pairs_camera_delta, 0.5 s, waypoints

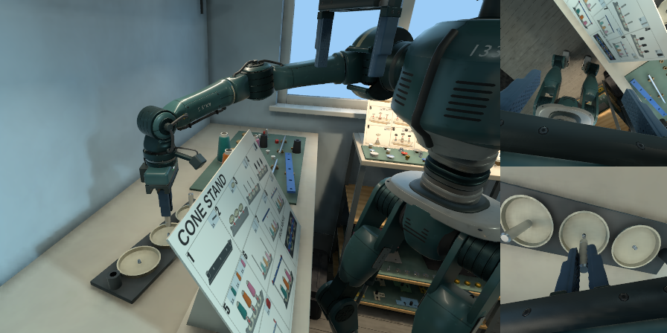R -195 99 672, -3 90 43, 4 43 -90, 12. L 148 -160 443, -3 91 42, -43 -39 81, 110. Base. Camera 1295, 3 -91 -42

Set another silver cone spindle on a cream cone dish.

R: position x=-2 y=+5 z=+3 rotation rx=-0.1 ry=-8.7 rz=-4.4 grip=-12 | L: position x=+0 y=+0 z=+0 rotation rx=+0.0 ry=+0.0 rz=-0.1 | base forward=+0 left=+0 turn_left=+0.0
